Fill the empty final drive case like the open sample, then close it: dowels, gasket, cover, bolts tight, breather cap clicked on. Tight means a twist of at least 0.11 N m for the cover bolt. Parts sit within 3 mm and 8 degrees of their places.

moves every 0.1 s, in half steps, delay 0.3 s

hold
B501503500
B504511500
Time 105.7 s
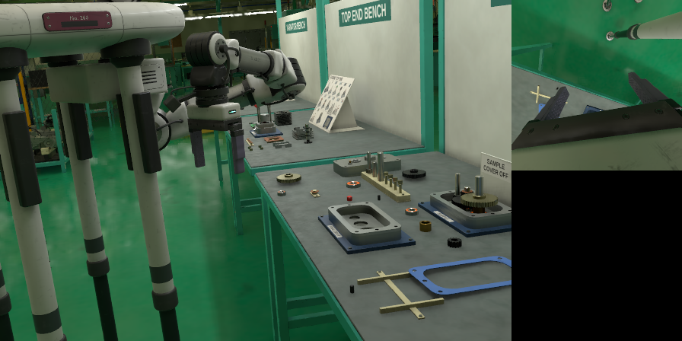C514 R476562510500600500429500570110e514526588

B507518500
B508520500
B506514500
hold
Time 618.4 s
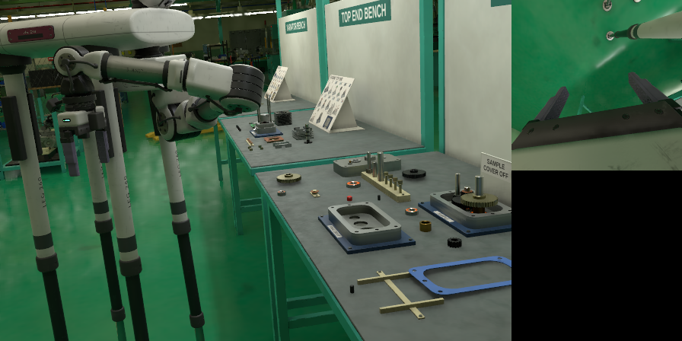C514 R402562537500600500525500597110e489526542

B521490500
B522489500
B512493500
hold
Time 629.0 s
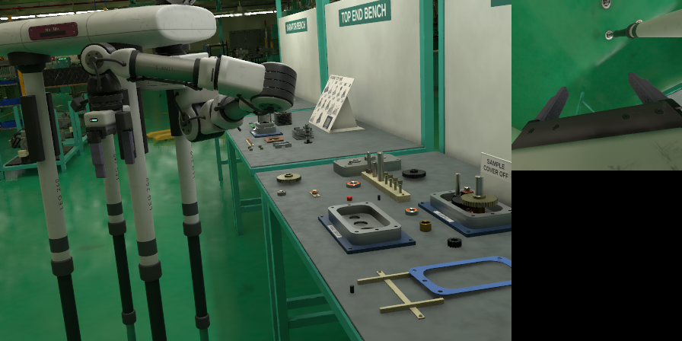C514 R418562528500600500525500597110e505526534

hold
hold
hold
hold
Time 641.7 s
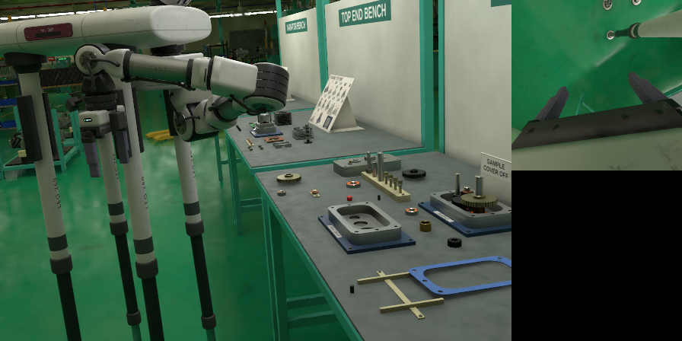C514 R413562531500600500525500597110e501526537

hold
hold
hold
hold
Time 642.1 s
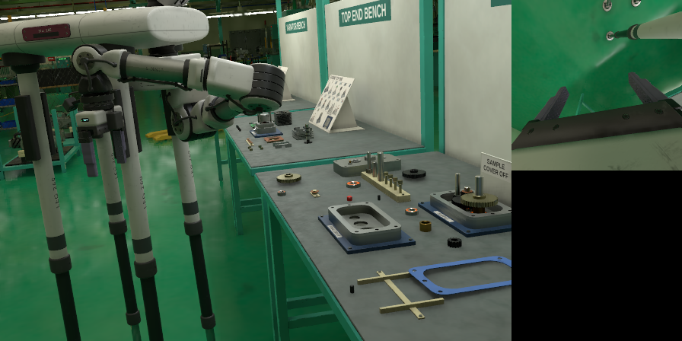C514 R413562532500600500525500597110e500526538

hold
B501499500
B508495500
B517490500
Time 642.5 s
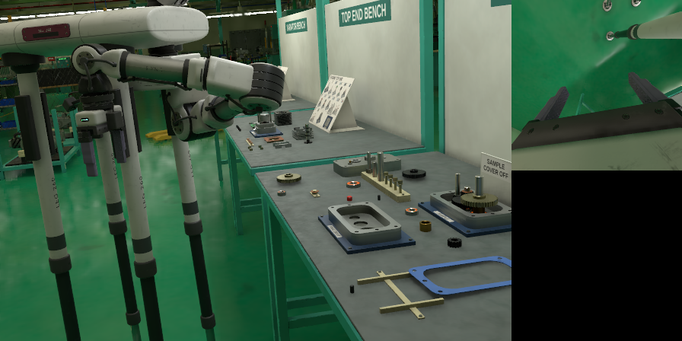C514 R413562532500600500525500597110e500526538

B521488500
B515492500
hold
hold
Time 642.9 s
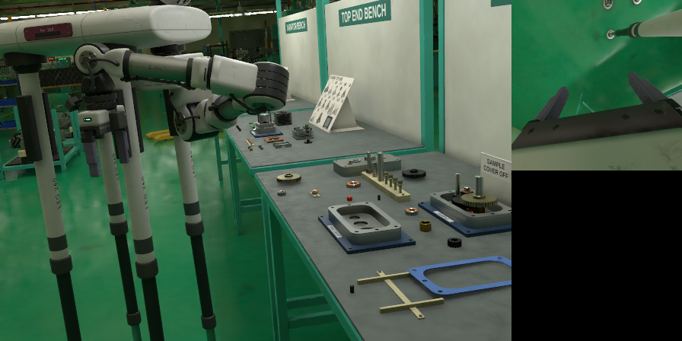C514 R416562529500600500525500597110e502526535

hold
hold
hold
hold
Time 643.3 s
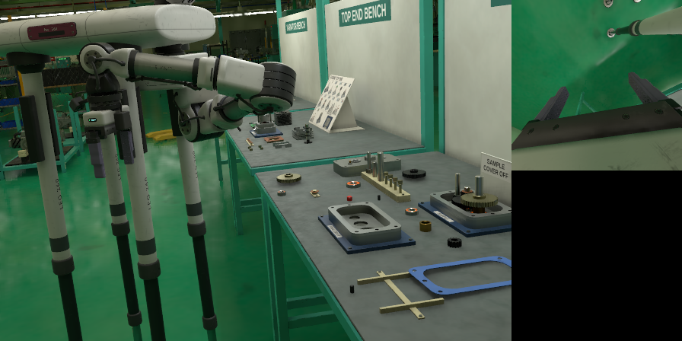C514 R418562527500600500525500597110e506526532

hold
hold
B499501500
B492505500
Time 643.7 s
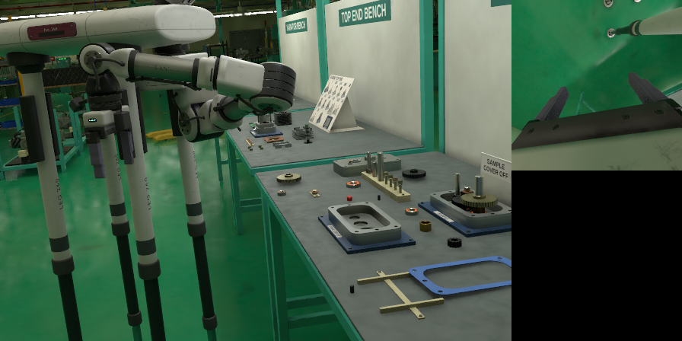C514 R418562527500600500525500597110e506526532

B483511500
B480513500
B487509500
hold
hold
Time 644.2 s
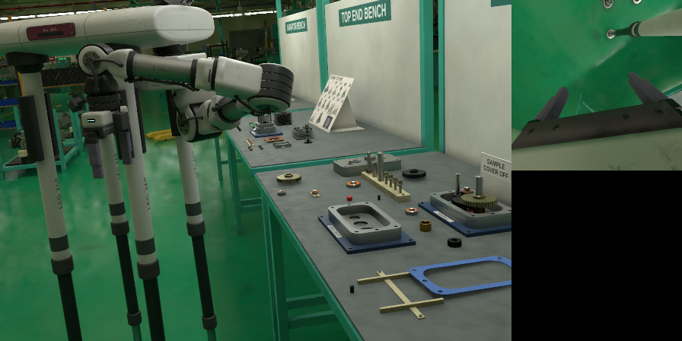C514 R416562529500600500525500597110e503526535

hold
hold
hold
hold
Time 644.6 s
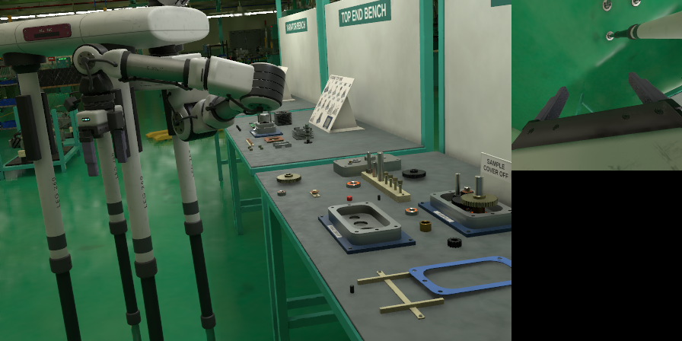C514 R413562533500600500525500597110e500526538

hold
hold
B502499500
B508494500
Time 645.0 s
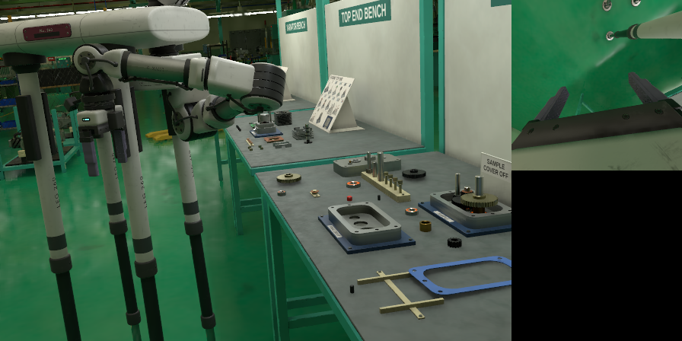C514 R413562533500600500525500597110e500526538

B516487500
B519485500
B513491500
hold
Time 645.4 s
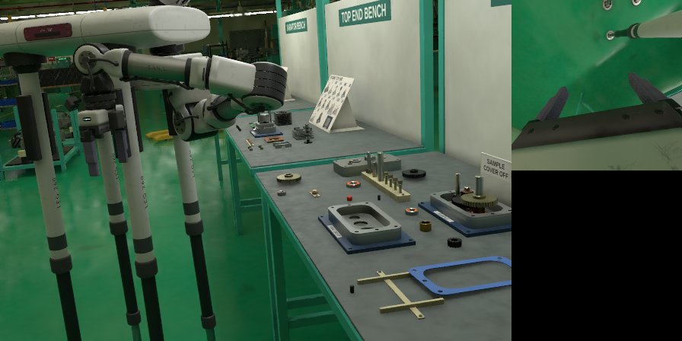C514 R415562531500600500525500597110e501526537

hold
hold
hold
hold
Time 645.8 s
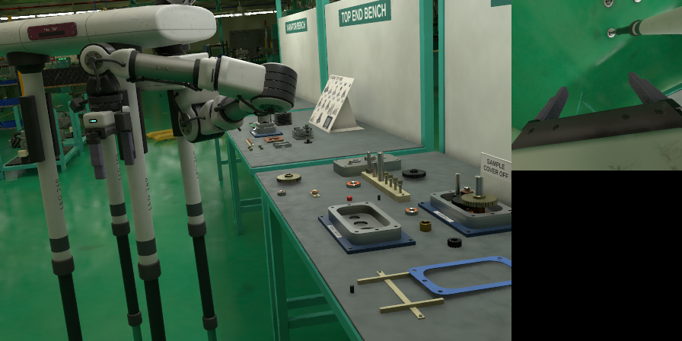C514 R418562527500600500525500597110e506526532

hold
hold
hold
B498501500
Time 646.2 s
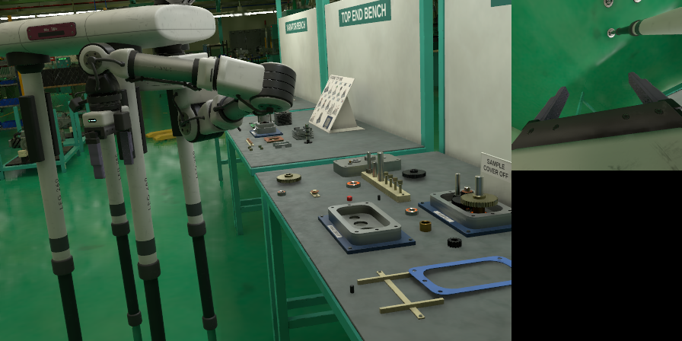C514 R418562526500600500525500597110e505526532

B490506500
B482512500
B481513500
B488507500
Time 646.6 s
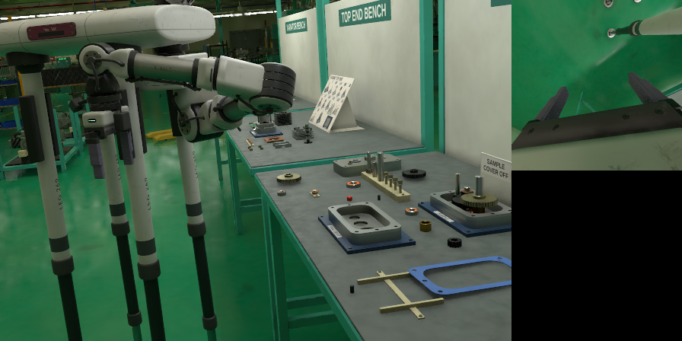C514 R418562527500600500525500597110e505526532

hold
hold
hold
hold
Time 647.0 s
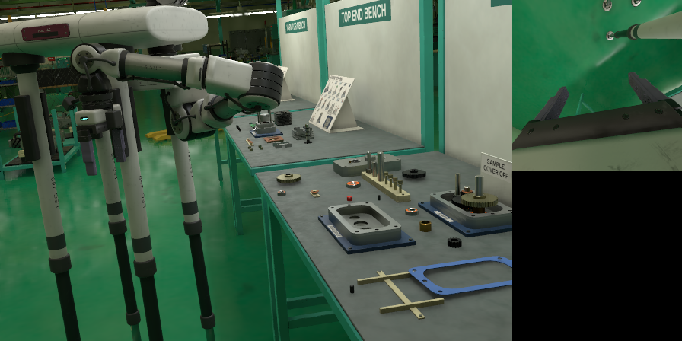C514 R412562533500600500525500597110e500526538

hold
hold
B503499500
B511495500
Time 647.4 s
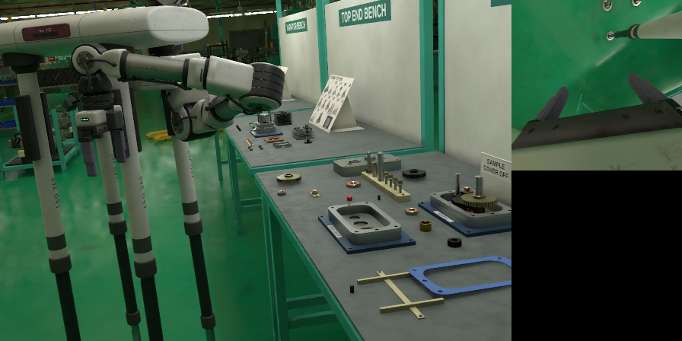C514 R413562532500600500525500597110e500526538

B520492500
B520492500
B511495500
hold
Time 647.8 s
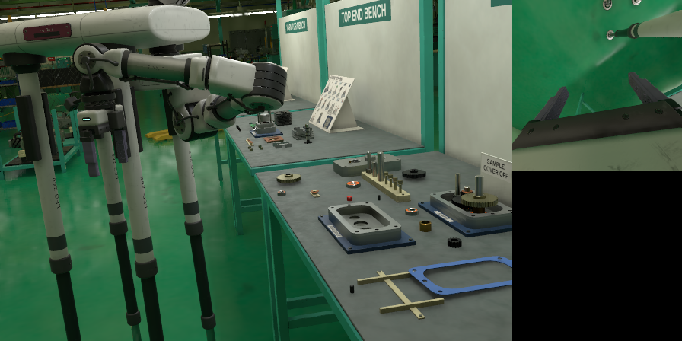C514 R416562529501600500525500597110e504526535

hold
hold
hold
hold
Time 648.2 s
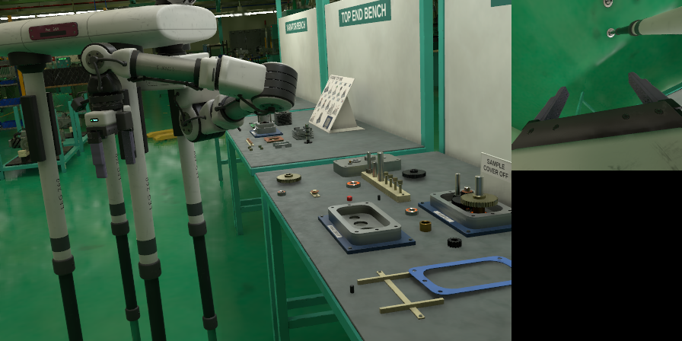C514 R419562527500600500525500597110e506526533

hold
B496501500
B487505500
B479508500
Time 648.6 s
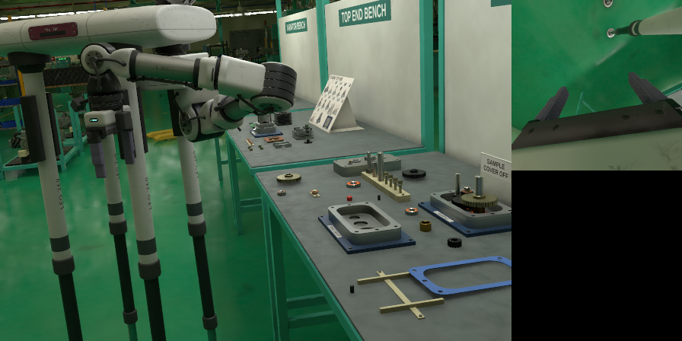C514 R419562527500600500525500597110e506526533

B479508500
hold
hold
hold
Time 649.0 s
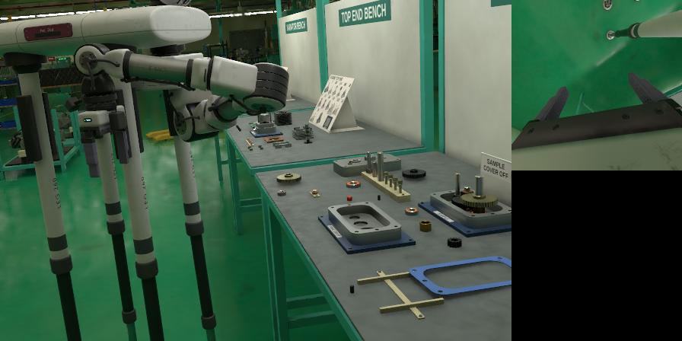C514 R413562531500600500525500597110e502526536

hold
hold
hold
hold
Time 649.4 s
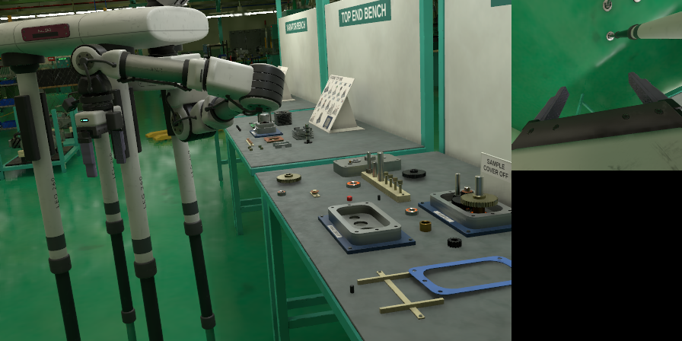C514 R412562532500600500525500597110e499526537

hold
hold
B504499500
B513495500
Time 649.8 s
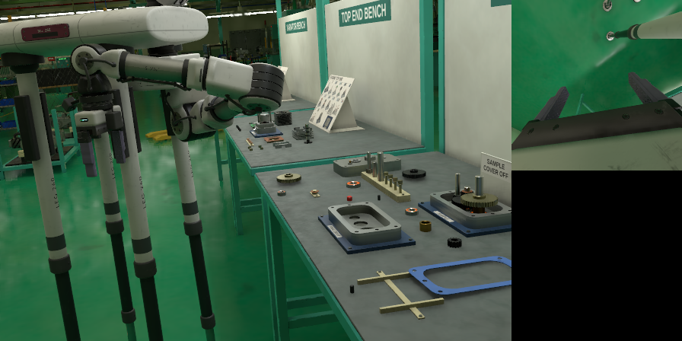C514 R412562532500600500525500597110e499526537

B521492500
B521492500
hold
hold
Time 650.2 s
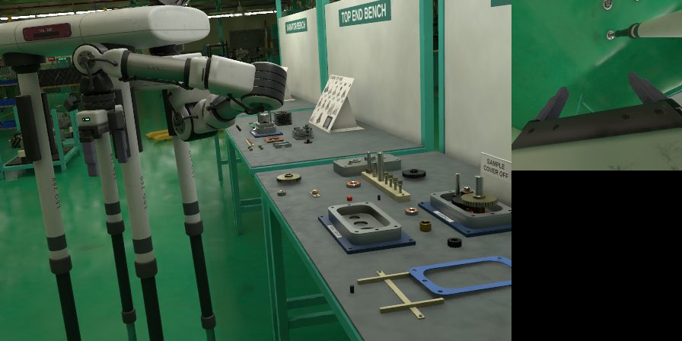C514 R416562529500600500525500597110e504526534

hold
hold
hold
hold
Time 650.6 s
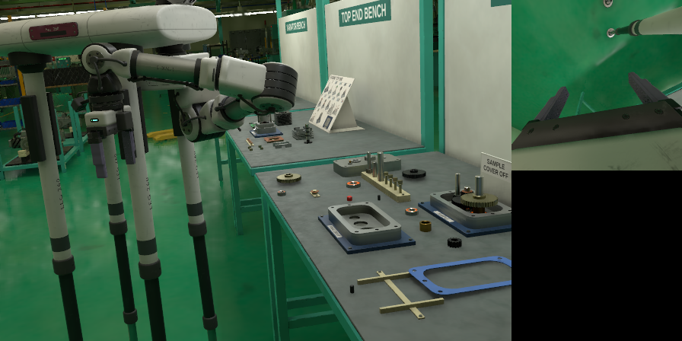C514 R419562527500600500525500597110e506526533

hold
B498500500
B490500500
B477501500
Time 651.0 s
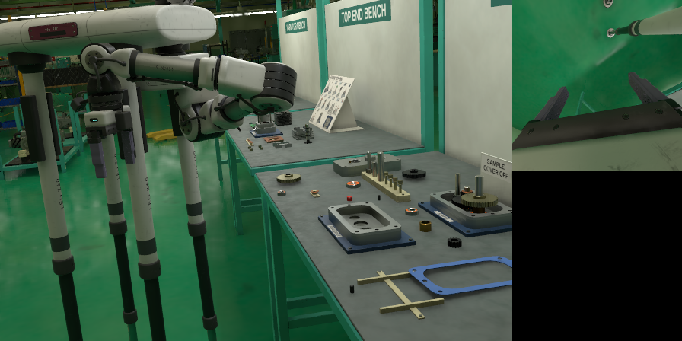C514 R419562527500600500525500597110e506526533

B469501500
B473501500
hold
hold
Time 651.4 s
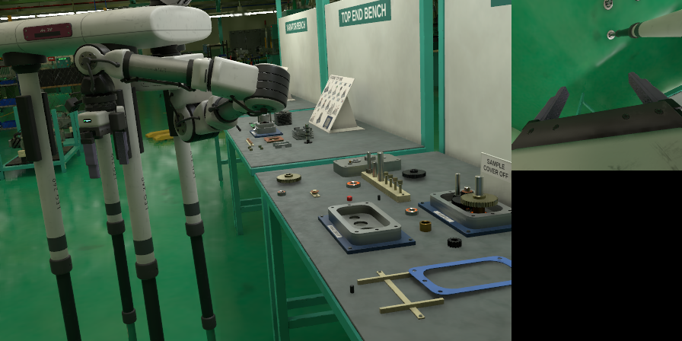C514 R411562530500600500525500597110e498526535

hold
hold
hold
hold
